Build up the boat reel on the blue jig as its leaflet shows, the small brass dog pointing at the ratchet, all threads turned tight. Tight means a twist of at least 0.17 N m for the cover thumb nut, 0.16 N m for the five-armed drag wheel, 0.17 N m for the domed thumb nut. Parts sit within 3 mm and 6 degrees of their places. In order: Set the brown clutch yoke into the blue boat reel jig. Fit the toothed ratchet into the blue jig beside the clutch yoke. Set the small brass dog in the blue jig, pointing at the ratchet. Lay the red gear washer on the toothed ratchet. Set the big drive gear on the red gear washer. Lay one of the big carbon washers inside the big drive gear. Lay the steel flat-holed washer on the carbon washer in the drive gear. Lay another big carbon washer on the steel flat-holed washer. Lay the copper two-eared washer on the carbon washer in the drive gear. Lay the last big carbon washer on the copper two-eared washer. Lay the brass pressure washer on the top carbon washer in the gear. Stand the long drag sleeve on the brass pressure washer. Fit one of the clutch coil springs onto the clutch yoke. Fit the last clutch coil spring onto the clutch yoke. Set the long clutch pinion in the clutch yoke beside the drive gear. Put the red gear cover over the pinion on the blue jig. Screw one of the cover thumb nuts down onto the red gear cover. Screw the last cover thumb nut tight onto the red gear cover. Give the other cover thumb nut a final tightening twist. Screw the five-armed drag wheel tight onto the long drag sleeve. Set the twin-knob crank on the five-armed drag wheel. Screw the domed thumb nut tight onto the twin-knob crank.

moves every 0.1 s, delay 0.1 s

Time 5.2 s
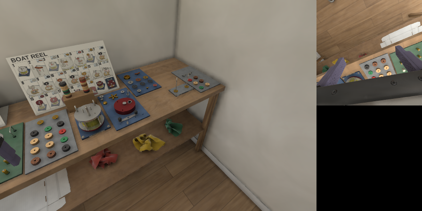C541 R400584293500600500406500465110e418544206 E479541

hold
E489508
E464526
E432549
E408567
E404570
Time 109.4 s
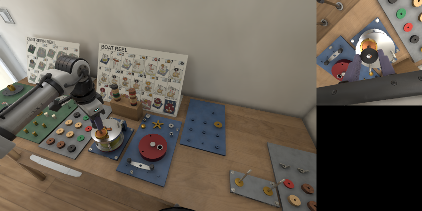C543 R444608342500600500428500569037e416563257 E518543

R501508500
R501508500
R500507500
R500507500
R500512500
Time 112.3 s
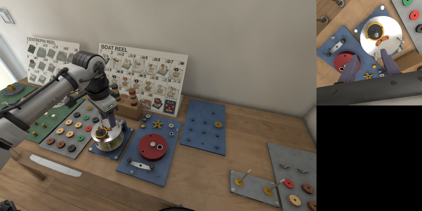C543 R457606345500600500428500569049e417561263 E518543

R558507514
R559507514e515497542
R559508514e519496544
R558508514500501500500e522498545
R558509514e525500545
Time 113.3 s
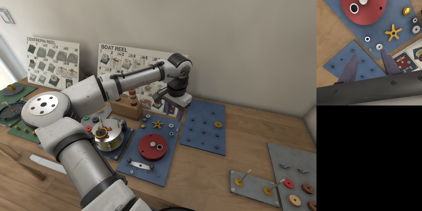C543 R520615360499600500429500570049e442558309 E518543

R557514513e542507534
R557515514e544508531
R556516514e547508528
R556518513e549510525
R555521513501501499500e548513521
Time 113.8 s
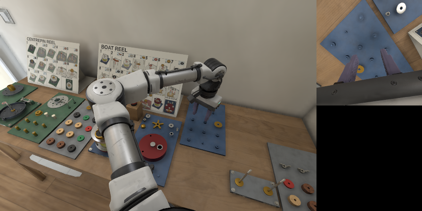C543 R551624366499600500429500570049e466562327 E518543

R553523512e547515517
R545526511e543516513
R535527509500500500500e537514509
R521522506
R509516503
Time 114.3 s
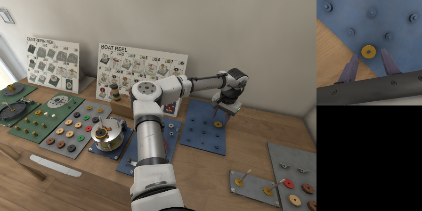C543 R575637372499600500429500571049e491569336 E518543

R502508501
hold
hold
R499504500500503500500
R498508500500506500500
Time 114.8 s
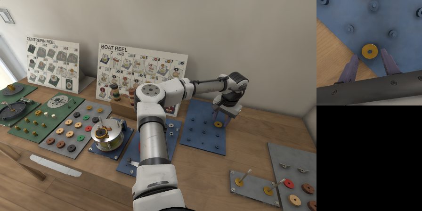C543 R576640372500600500430500571049e493572336 E518543

R498510500
R499510500500502500500
R499507499
hold
R500500500
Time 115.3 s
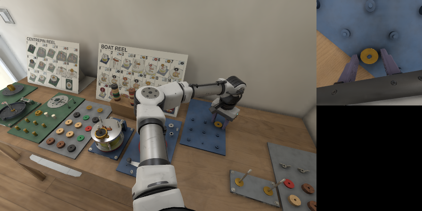C543 R575644372500600500434500575049e493574336 E518543

hold
R501500500500500500484
R500500500
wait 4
R500499500
R500494500
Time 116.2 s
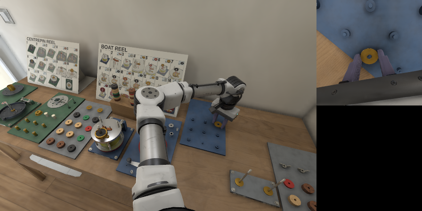C543 R575644372500600500434500575036e493574336 E518543

R498488500
R491479498e490487498
R481471495e481481496
R467467493e465480491
R455468490e456483487
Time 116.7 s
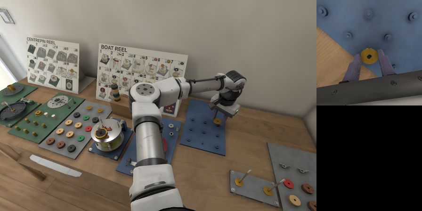C543 R571636371500600501434499575036e488570335 E518543

R447471488e451482482
R444474487
R442477486
R441480486e450490470
R441483486e453490467
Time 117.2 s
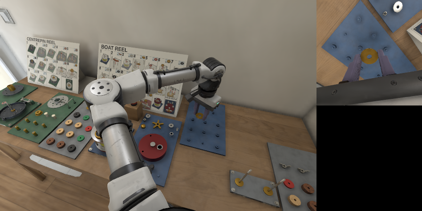C543 R544621365500600501434500575036e462561325 E518543

R440484486e454493463
R440485486e456496460
R440486486e461497459
R440487486e464496456
R440488486500499500500e467498454
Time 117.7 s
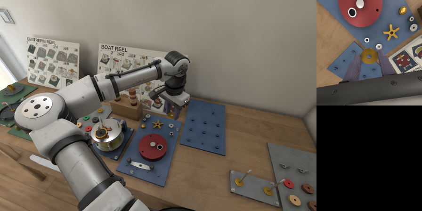C543 R512612358500600500434500575036e438558305 E518543

R440489485e471501454
R439491485e475501454
R439492486
R439493486
R439495486e486505459
